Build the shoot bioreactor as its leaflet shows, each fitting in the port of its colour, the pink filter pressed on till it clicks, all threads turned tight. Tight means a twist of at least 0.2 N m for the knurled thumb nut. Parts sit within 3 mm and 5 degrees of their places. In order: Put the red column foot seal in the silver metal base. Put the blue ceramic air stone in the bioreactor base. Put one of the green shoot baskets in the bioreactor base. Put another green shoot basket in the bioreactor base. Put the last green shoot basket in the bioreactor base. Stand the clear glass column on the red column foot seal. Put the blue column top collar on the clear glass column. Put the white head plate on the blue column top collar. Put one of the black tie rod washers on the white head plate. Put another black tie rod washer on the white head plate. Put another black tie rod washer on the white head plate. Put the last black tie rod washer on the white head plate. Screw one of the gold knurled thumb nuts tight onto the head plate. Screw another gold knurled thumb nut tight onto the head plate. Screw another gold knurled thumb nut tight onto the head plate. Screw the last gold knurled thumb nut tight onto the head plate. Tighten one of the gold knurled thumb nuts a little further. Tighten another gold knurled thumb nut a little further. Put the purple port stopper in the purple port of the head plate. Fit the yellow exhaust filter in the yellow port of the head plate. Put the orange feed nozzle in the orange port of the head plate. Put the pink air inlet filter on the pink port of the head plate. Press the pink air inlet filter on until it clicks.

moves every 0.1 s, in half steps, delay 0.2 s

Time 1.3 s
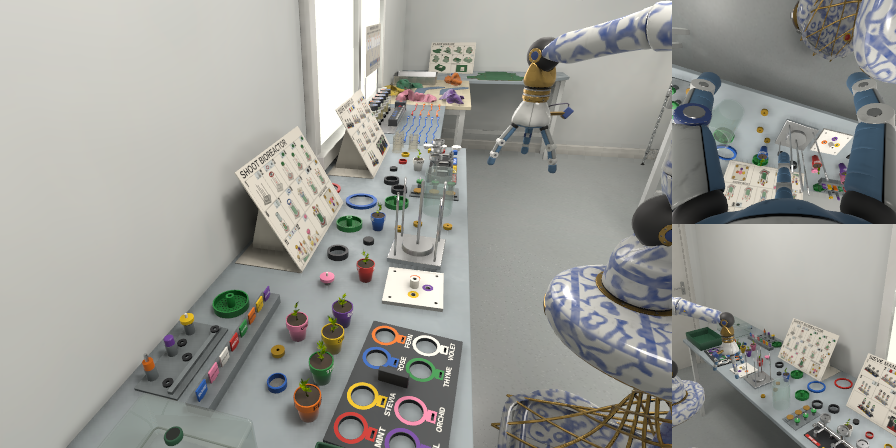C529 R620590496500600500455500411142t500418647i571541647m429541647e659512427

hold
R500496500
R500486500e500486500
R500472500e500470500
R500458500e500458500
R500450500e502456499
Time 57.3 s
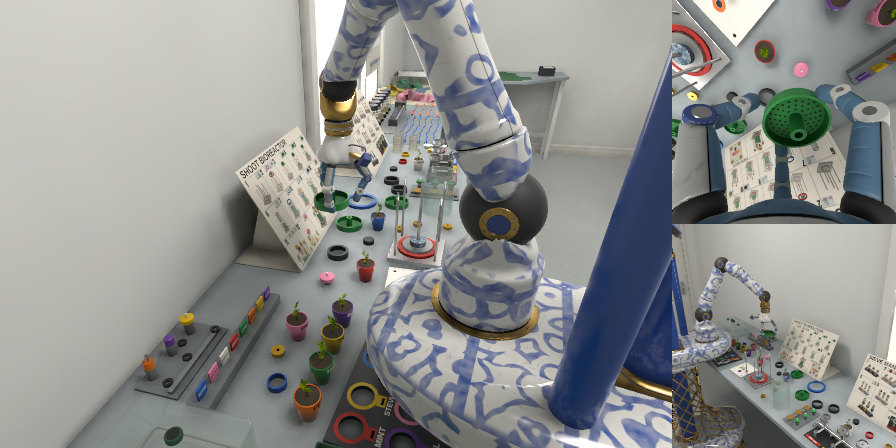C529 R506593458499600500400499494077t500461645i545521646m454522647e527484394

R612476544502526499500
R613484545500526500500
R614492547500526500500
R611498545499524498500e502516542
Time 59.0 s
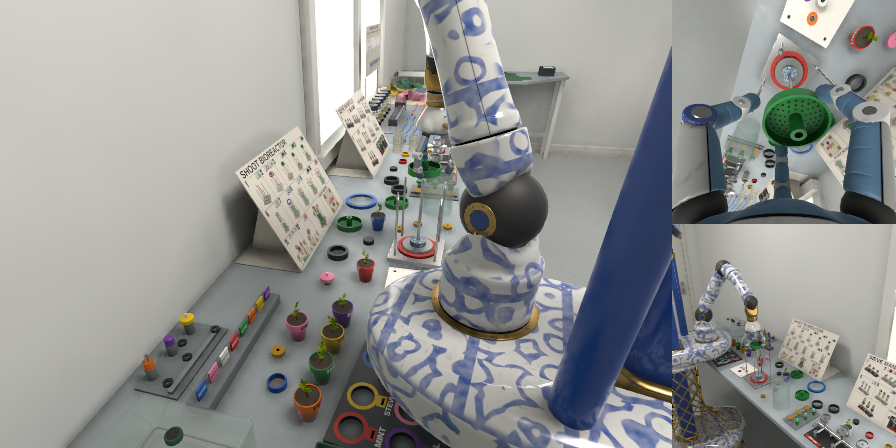C529 R557589478500600500406500533077t500461645i545521646m454522647e534489410

hold
hold
hold
R500502500
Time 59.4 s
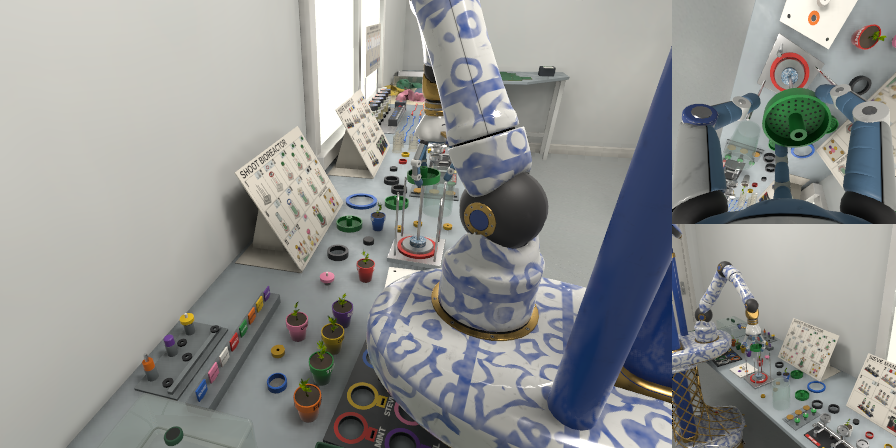C529 R557592478501600500406501534077t500461645i545521646m454522647e534489411

R501506502499500503500
R501508502
R501508502
R499510498
R499510498
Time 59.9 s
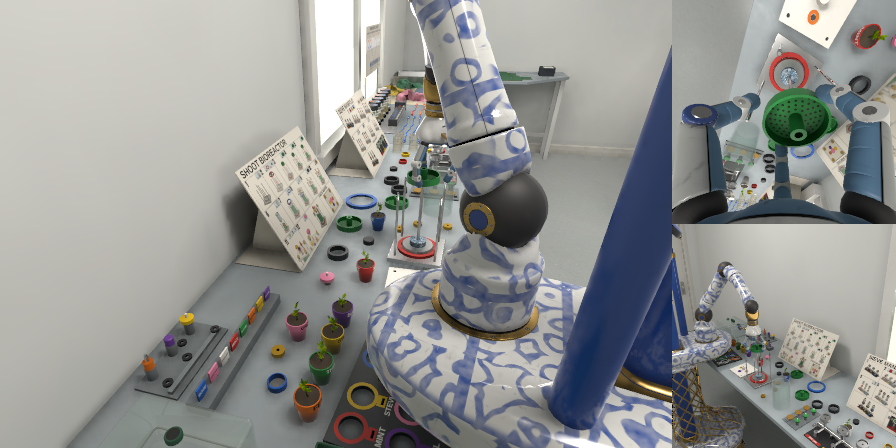C529 R557593478499600499406500534077t500461645i545521646m454522647e534490412

R500508500
hold
hold
R500500500
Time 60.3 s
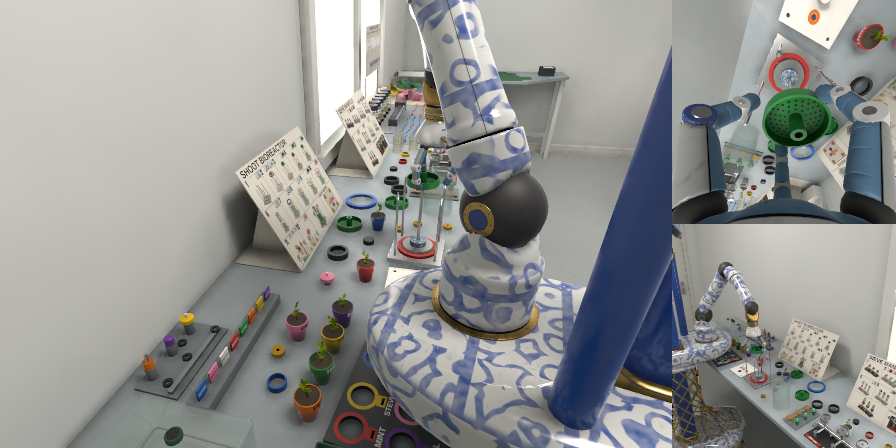C529 R557595478499600500406500534077t500461645i545521646m454522647e534490413

hold
R500504500502498499500
R500512500
R500522500
R501528502502500504500
R502528499505500513500
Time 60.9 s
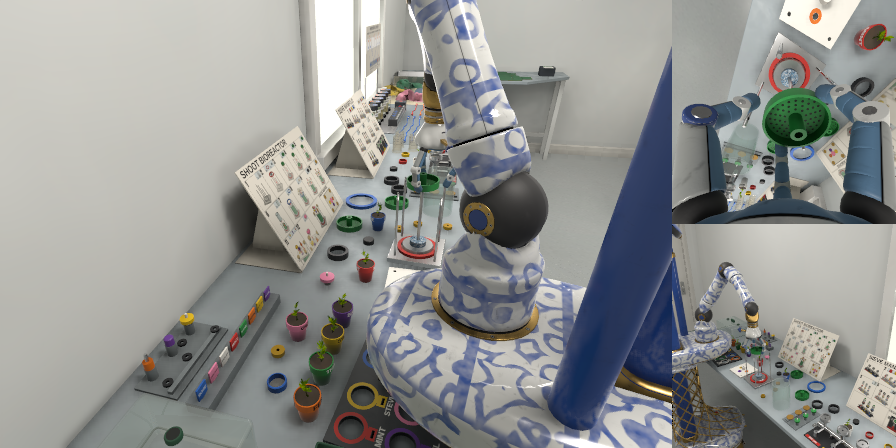C529 R557597478500600500406500533077t500461645i545521646m454522647e533491414

R504526498509500525500
R504524500511500533500
R504522500513500536500
R504522500513500536500
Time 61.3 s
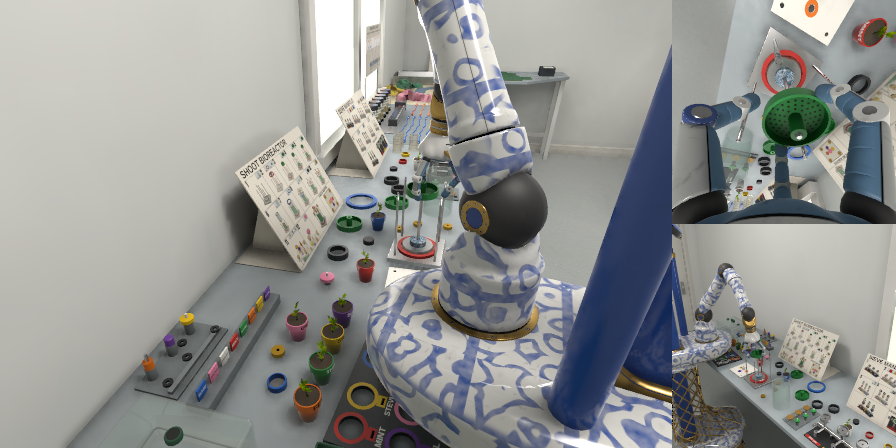C529 R557603478488599504406488533077t500461645i545520646m454522647e537491416

R504524500515500535500
R504532500512500530500
R503542501e522524536
R501556502
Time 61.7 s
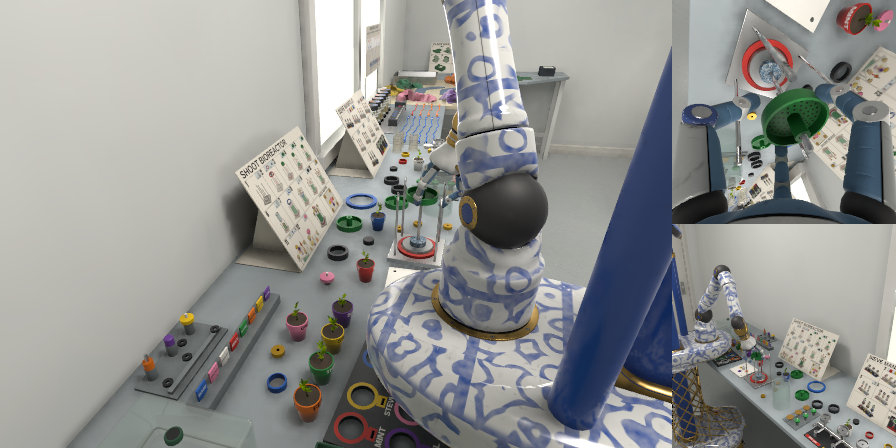C529 R557608478464593513413462530076t500461645i545520646m455521646e549492420

R500566500
R500572500
R500574500
R500568500
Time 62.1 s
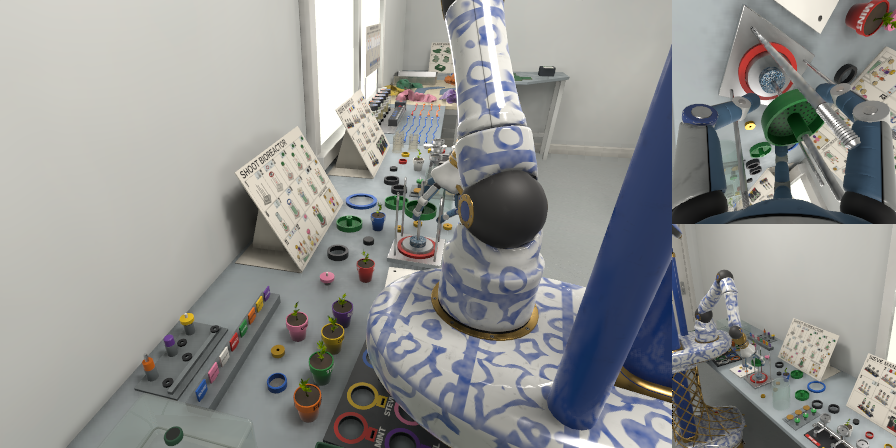C529 R557621478460591514414458530076t500461645i546520646m455521646e553500430

R503554501
R500540500
R500530500
R500522500501500502500t500498500i488497499m510498499
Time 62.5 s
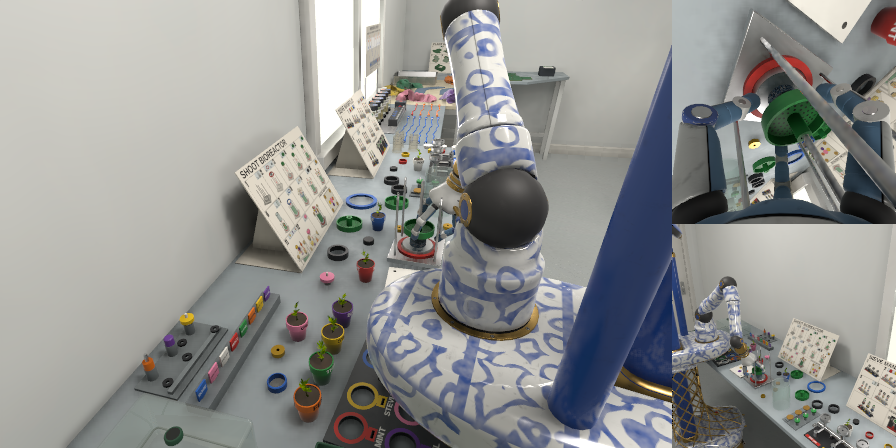C529 R557633478461591514414458530076t500461645i546520646m455521646e555507437

Rt500490502i496502501m503502501
Rt500479502i507508501m493508501
Rt500477501i511510500m488511500
Rt500474500i511511499m488510499
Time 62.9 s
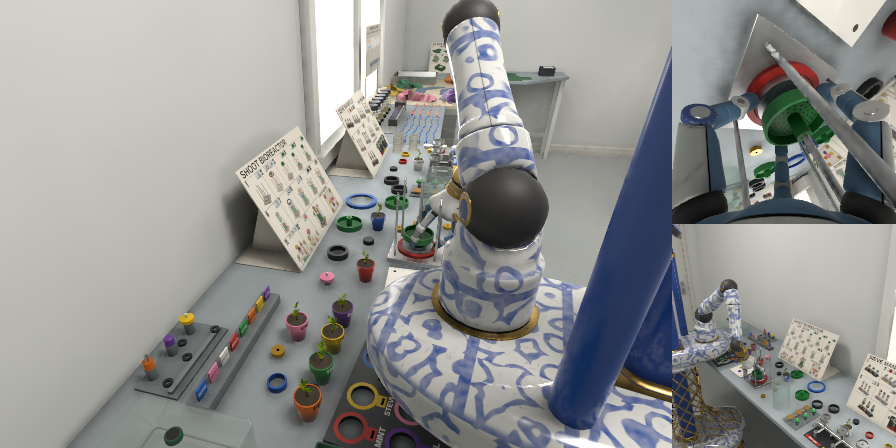C529 R557636478460591514414457529082t500458646i547522647m454524647e556509439

Rt500473499i506507499m493505499
Rt500490499
Ri500501500
Rt500503500
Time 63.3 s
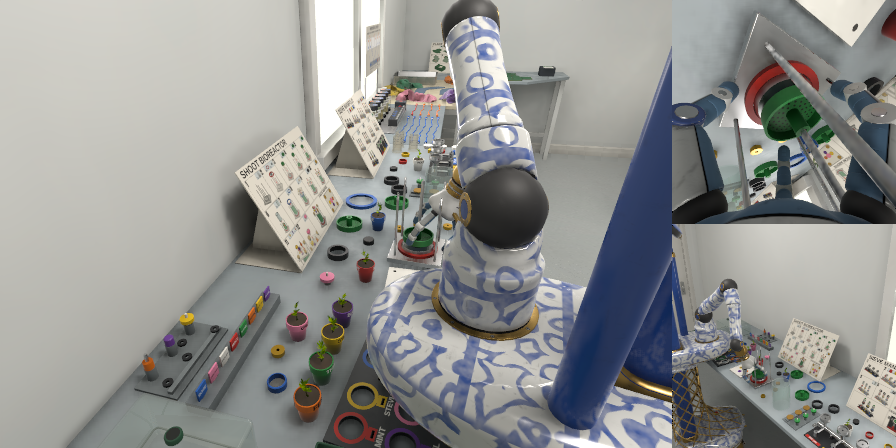C529 R557636478460591514414458530117t500431646i557533647m443533647e556509439

R500498500
Rt500503500
hold
R500498500
hold
R500498500
R500498500
hold
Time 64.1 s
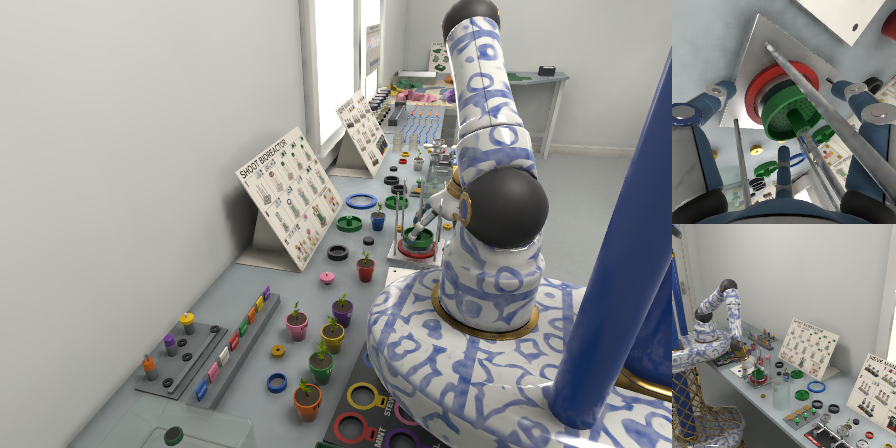C529 R557636478460591514414457530115t500434646i557533647m443533647e556508439

R500498500
hold
R500496500
hold
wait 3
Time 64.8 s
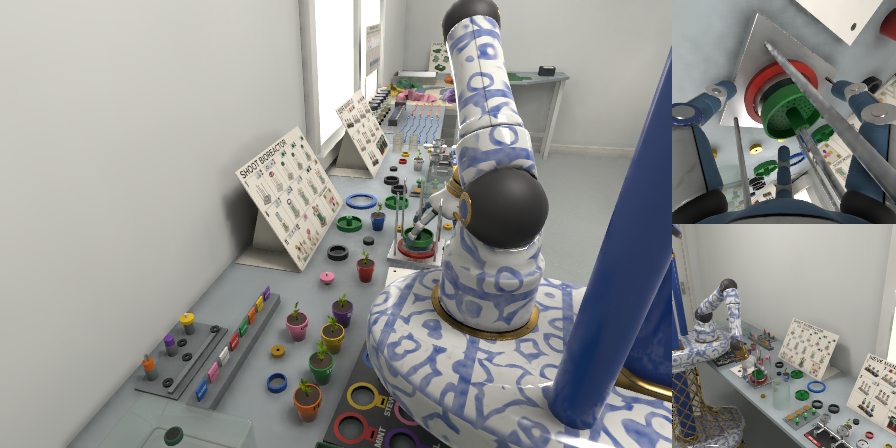C529 R557635478460591514414458530115t500434646i557533647m443533647e556508438

R500472500
R500440500
R499410498e477446449
R499392498
R497380499
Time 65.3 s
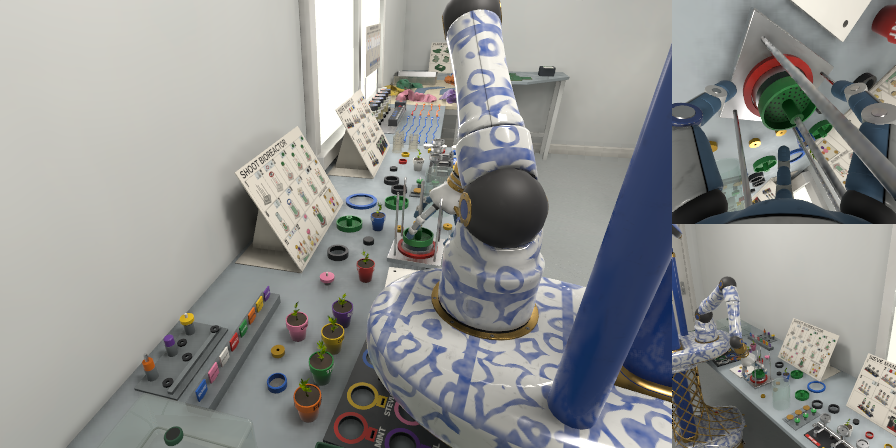C529 R557627478460590514414457530115t500434646i557533647m443533647e554501432

R499376498499500498500
R499376498
R496380502499498498500t500502500i498499500m503499500
R477398524501488493500t500503501i496497501m504498501
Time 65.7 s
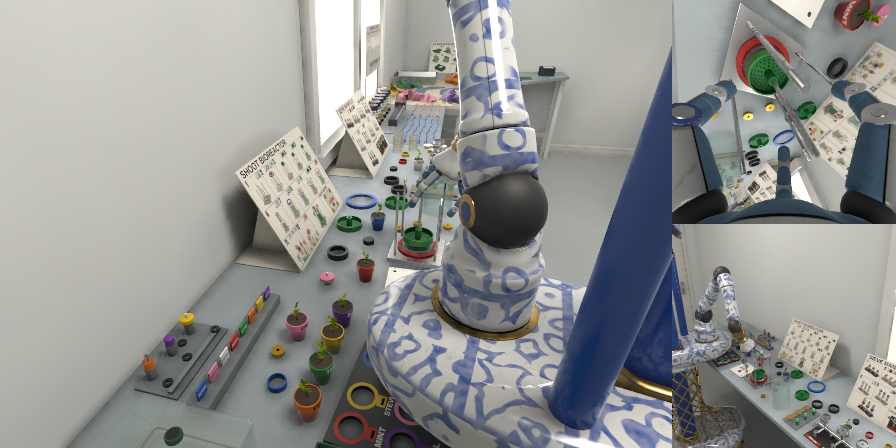C529 R557606478460591515414458530115t500434646i557533647m443533647e551492420

R452424546501478486500t500514501i482490501m518490501
R429466570505470479500t500503500i498498500m502499500
R417500582505464475500t500509500i488493499m512493499
R412516589504460473500t500495500i507504499m493504499e437548564
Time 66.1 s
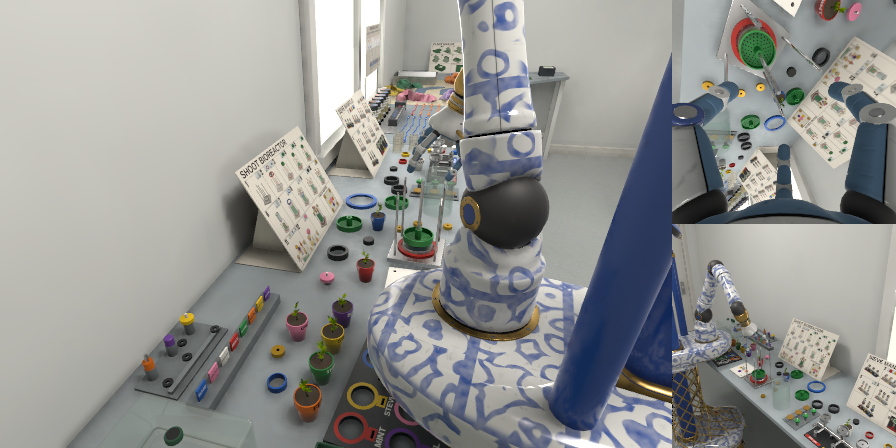C529 R551584484466593512409464520095t500443647i547527648m453528648e547487411

R410522590502460474500t500496500e432560568
R413530586503460476500
R419542581502462478500
R427566571499466482500
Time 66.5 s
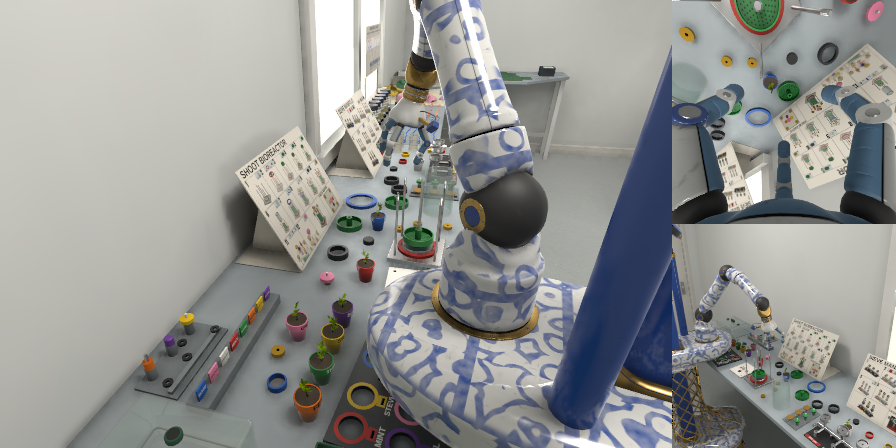C529 R533587503482598506402482493103t500440647i551529647m449530647e534499425

R438588561499470485500
R447602554500474487500
R457606546501478488500
R466610534500482491500
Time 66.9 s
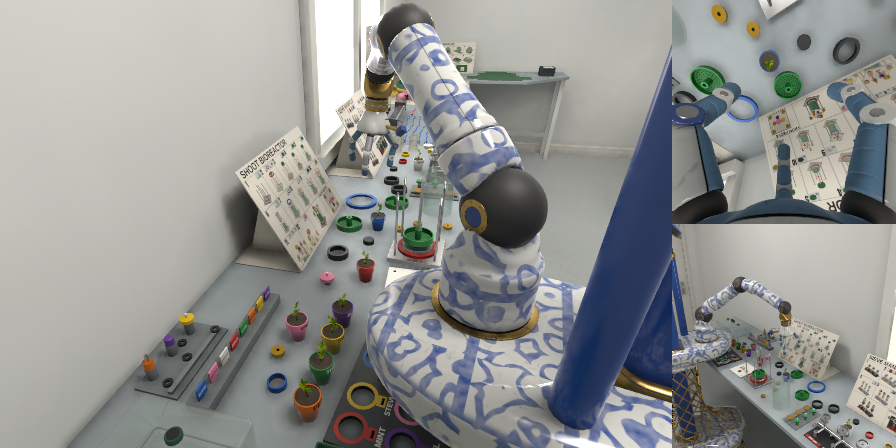C529 R519601517494600501405495470106t500439647i553530647m447531647e526519439

R477608524500488496500
R489590513
R498566505
R501536502500500500500
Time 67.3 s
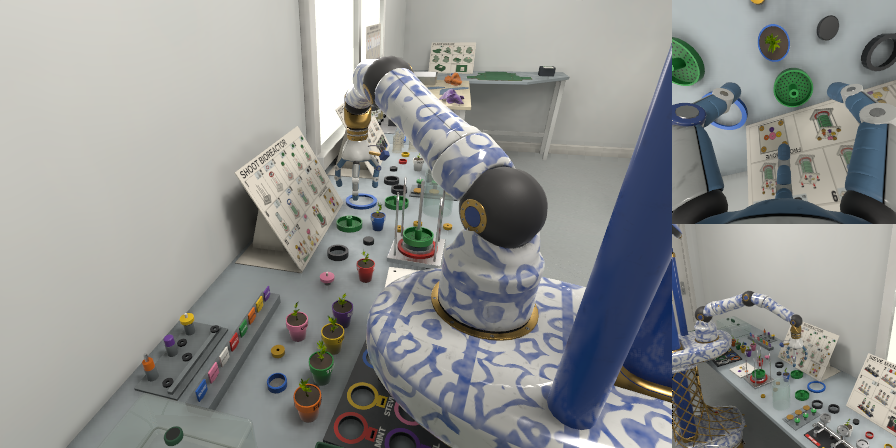C529 R513623523500600500409500459106t500439647i553531647m447531647e523537447

hold
hold
R502500499
R502504499
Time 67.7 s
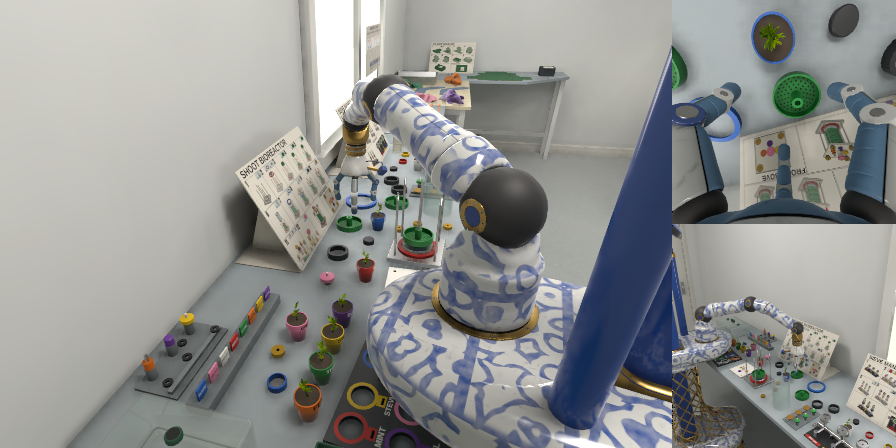C529 R513629524500600500409500459106t500439647i553531647m447531647e523540448

R503526496e492510498
R503550494
R502564495
R502562499503500501500
